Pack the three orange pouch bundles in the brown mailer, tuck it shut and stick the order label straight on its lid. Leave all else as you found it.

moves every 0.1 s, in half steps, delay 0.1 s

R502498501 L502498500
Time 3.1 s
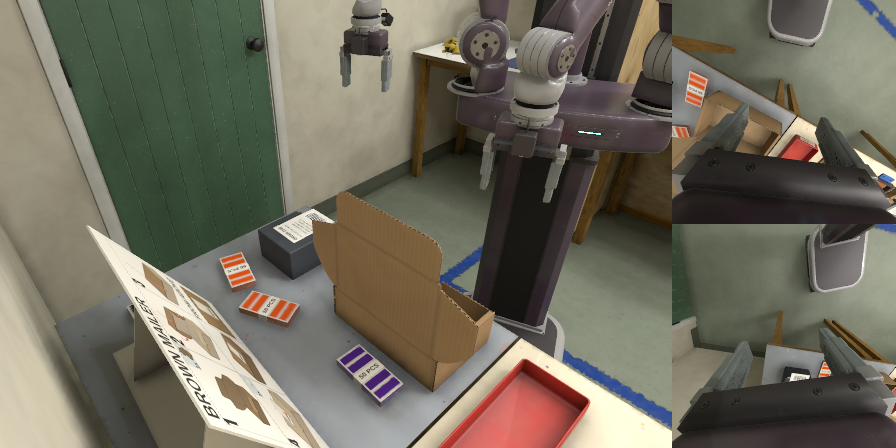C535 R514591527501600500589499455094e562484520 L574604421500600500589500455094e619502449

R502492501 L502492501
R502478500e502482500 L502480501e500482500
R504462499e502464500 L504462501e500464500
R504452501e500454500 L504452499e500454500
R504456501e498456500 L502456501e500456500
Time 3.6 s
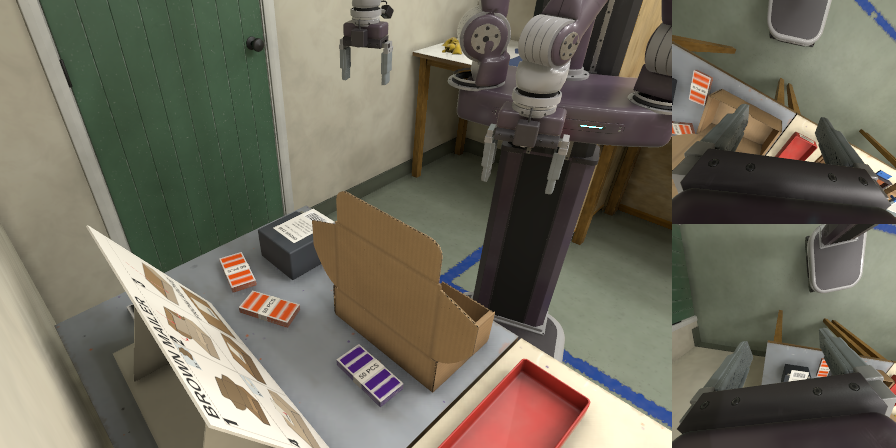C535 R514583527501600500589499455094e563478520 L574596421500600500589500455094e620496449

R502466500e494462501 L502466501e496464499
R502482500e494478501
hold
hold
hold
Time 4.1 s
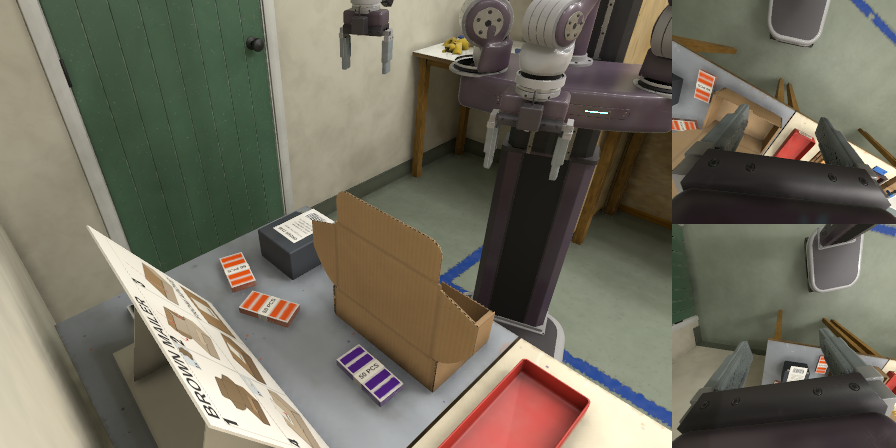C535 R514580527501600500589499455094e562473520 L574593422500600500589500455094e619491449

hold
B501499500
B505494496
B513484488
B522473479
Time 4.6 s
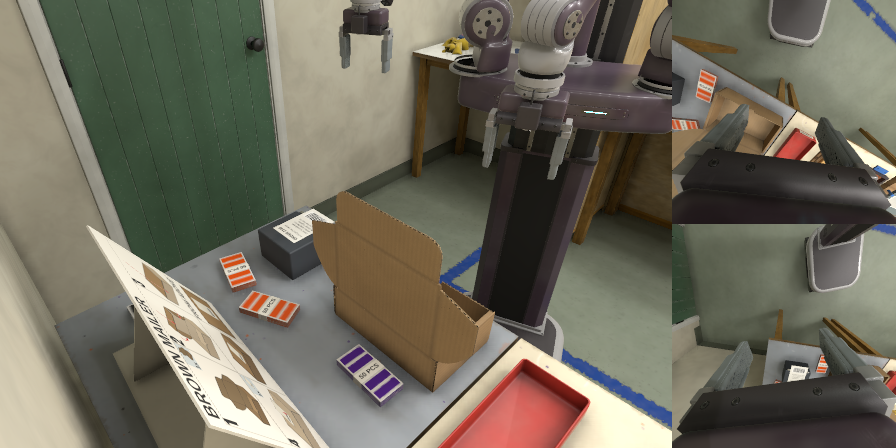C535 R511579528500600500588500453094e559473520 L568592422499600500588501453094e615491448

B530463472
L487502497 B536456467
B539452464
B539451464
B536454466
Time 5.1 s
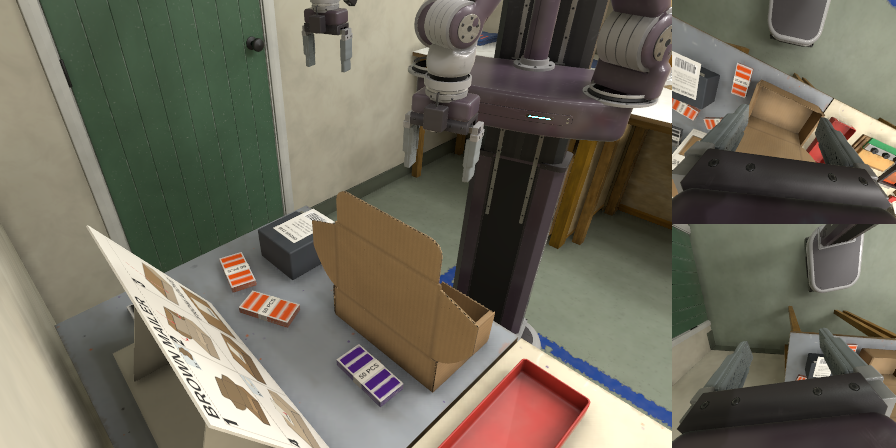C535 R482580536501600500582499443094e532473522 L526593424500600501582500443094e580491444

B532460470
B525469477
B517479484
B508490493
hold
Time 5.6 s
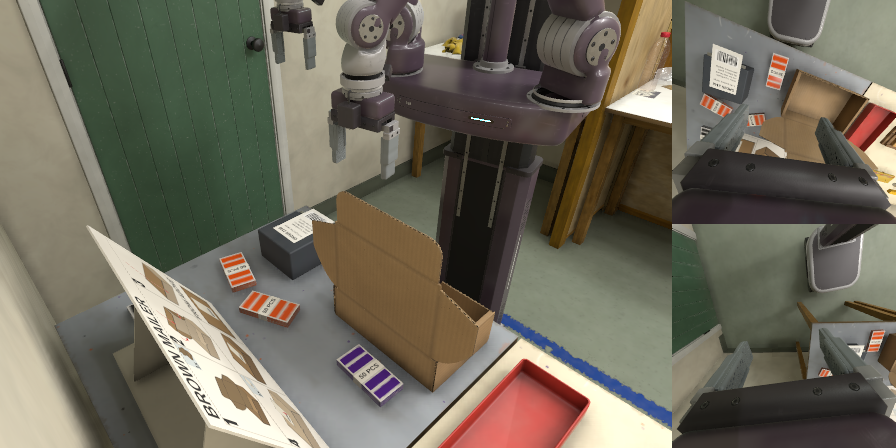C535 R469580542502600500578499438094e516473525 L506593427501600500578500438094e558491445

hold
hold
hold
hold
R498510474500508500500 L527500494500502500497
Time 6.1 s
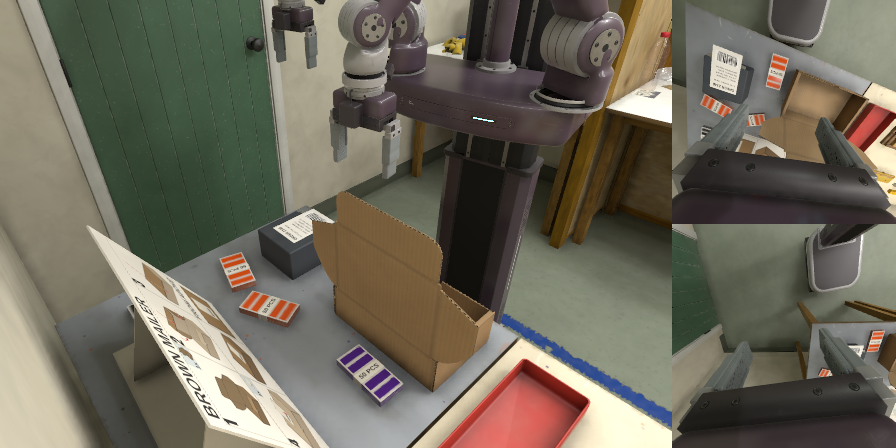C535 R470580542501600500579499438094e516473526 L507593427500600500578500438094e557491444

R501520444500516500497 L562498486500502500491
R501530416500522502500 L592496479500504500500
R499538400499526502495 L607496475500506500494
R495544392498528500500 L613498474500506500500
R493546391496530501500 L613498474500506498494
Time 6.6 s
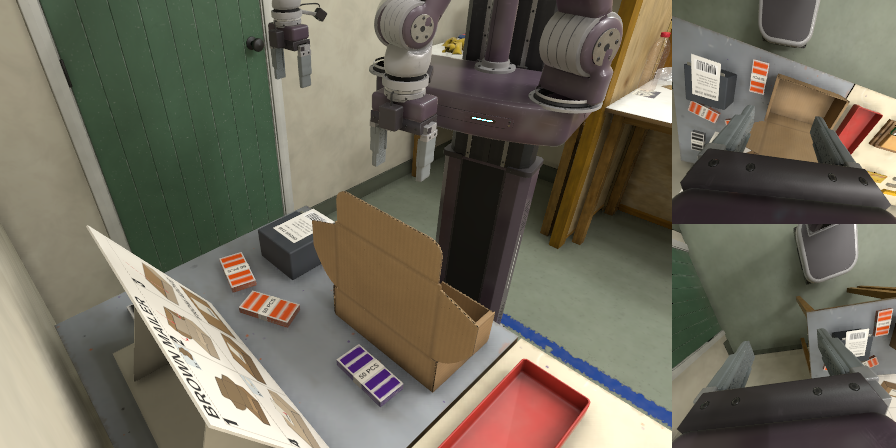C535 R468590519502600501563500422089e509475520 L532593421499600500576501435073e571484443

R493546391496530501500 L613498474
R495544390496530501497 L615498475500506498494
R497544390496530501500 L615498475500506498500
R497544390497530503500 L611500476499506496497
R495544390497530503500 L594500478
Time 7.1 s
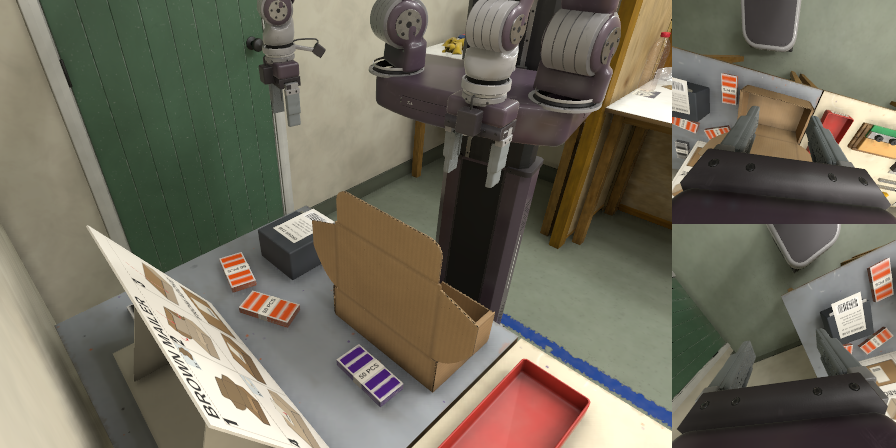C535 R466601494501600501542500409086e497482506 L557593415499600500572501431064e586479443

R495544390496530501496 L570498484500502498500
R495544390496530501500 L539498493500502498500
R495544390496530501500
R495544392496530501500
R495544392496528499496
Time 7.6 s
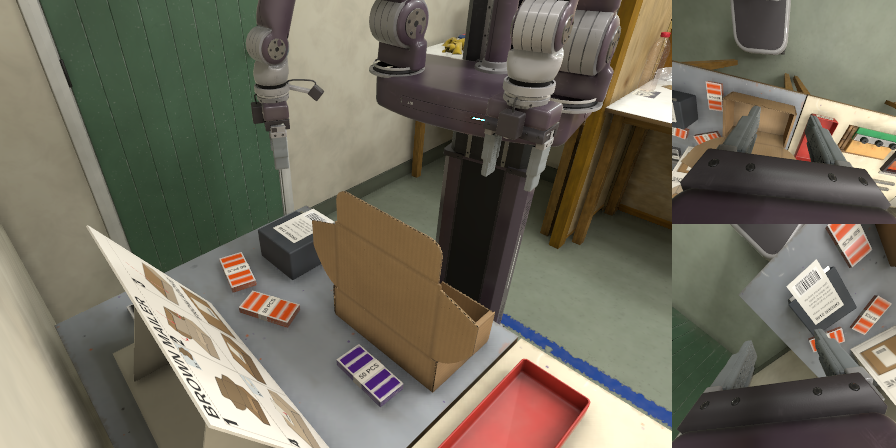C535 R464613467500600501516501401082e490494487 L566593413500600500571500430064e591478443

R495544392496528501500
R495542392496530501500
R495542392496530501500
R495542392498530500497
R495544392498530500500
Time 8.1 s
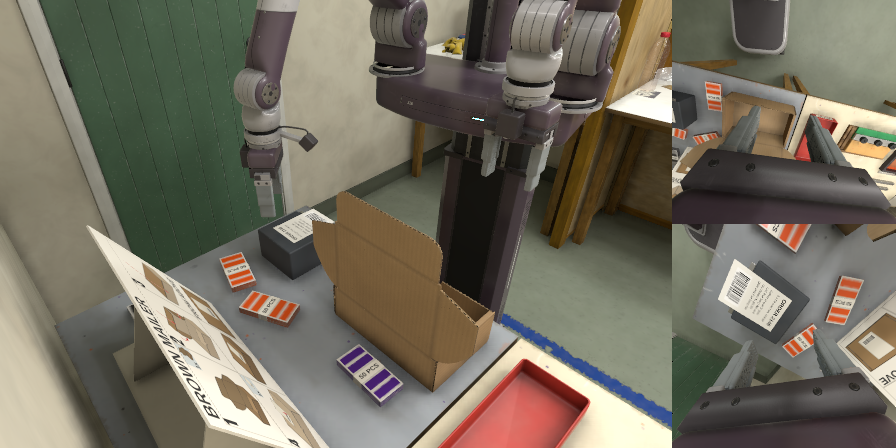C535 R462624439501600501490501400075e488510469 L566593413500600500572500430064e591478444

R495544392496530501500
R495544392496530501500
R494540397496528501497
R495534415496524501500
R498526437496518501500
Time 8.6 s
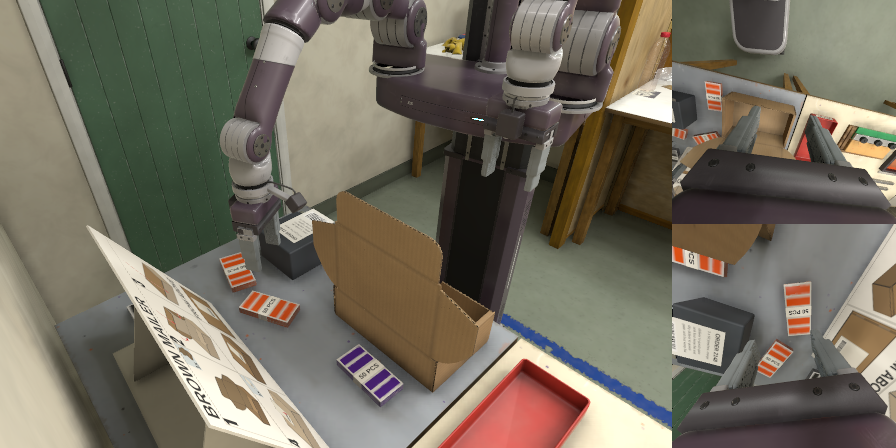C535 R460636412501600501464501407072e489531456 L566593412500600500572500430064e591478444

R500514465496510501500
hold
hold
hold
R498498500
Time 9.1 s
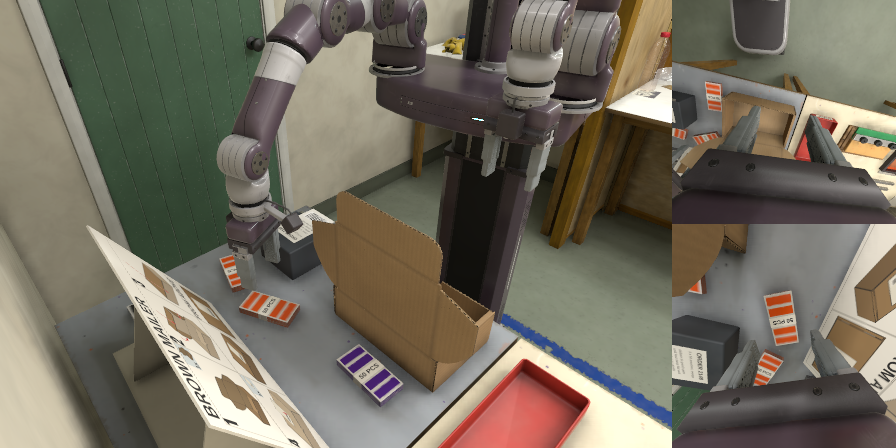C535 R460638409500600499462500408072e489536454 L566593413500600500572500430064e591478444

hold
R500510500
R502530501
R505552503
R505572503
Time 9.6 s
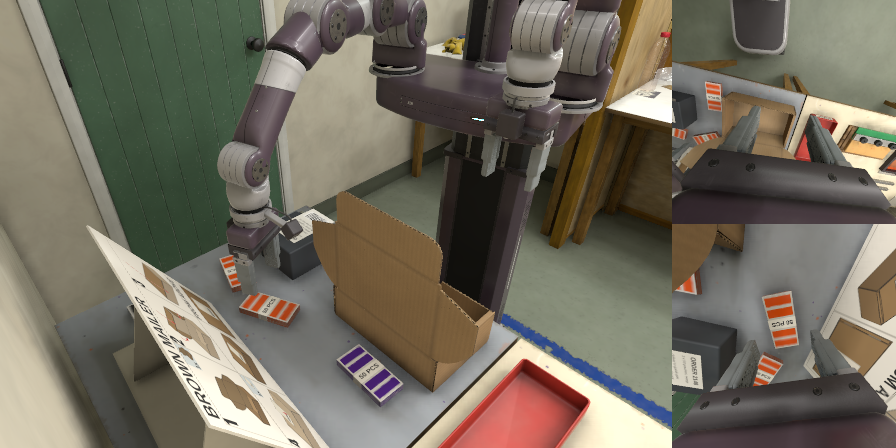C535 R460644409500600500462500408072e489541453 L566593413500600500572500430064e591478444

R504576501
R504566501
R502550501
R503542503
R500528502
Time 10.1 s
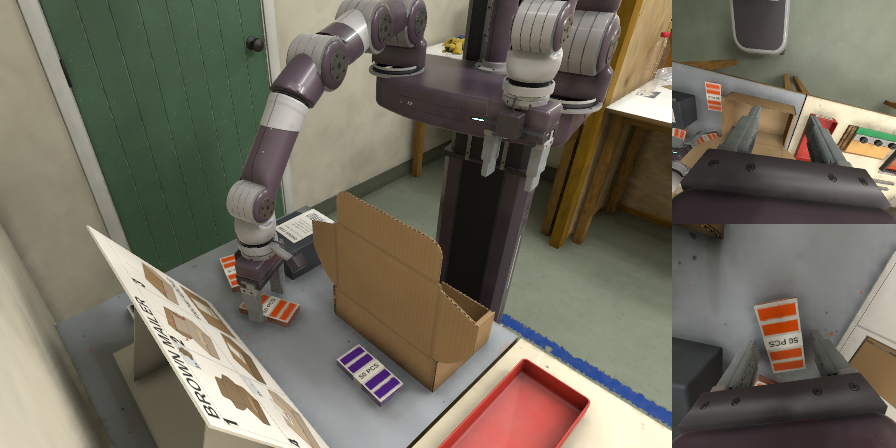C535 R461661409501600500462500408072e489556453 L566593412500600500572500430064e591478444

R500512502
hold
hold
R500498502500500500473
hold
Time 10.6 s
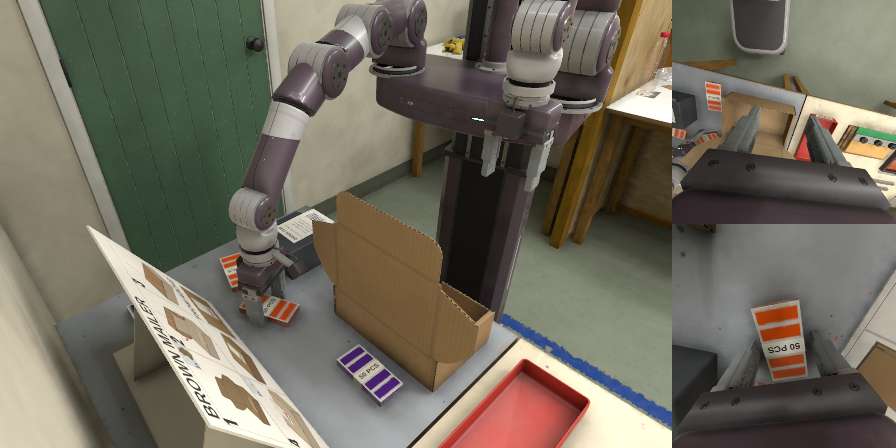C535 R461662409500600500462500408052e489558453 L566593413500600500572500430064e591478444

hold
hold
hold
R502498501500500500491
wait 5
R500496502
hold
hold
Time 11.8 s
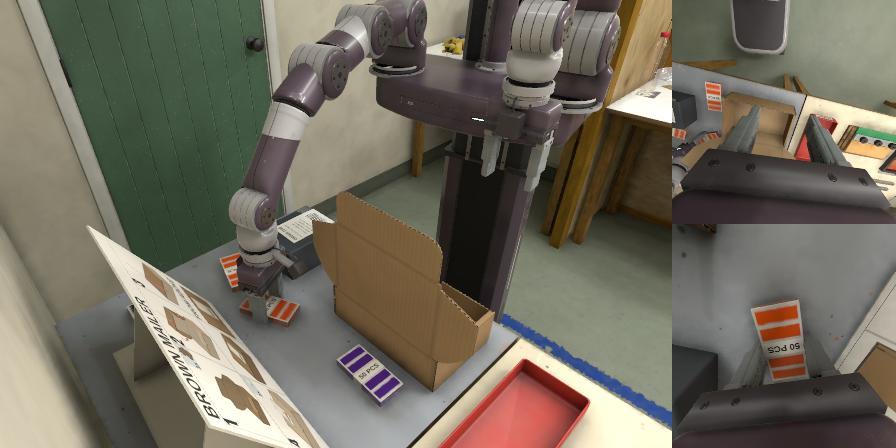C535 R461661409500600500462500408051e489558453 L566593412500600500572500430064e591478444

hold
R501474504
R501450506500498500500
R501424514500490500500
R502412528500480500500
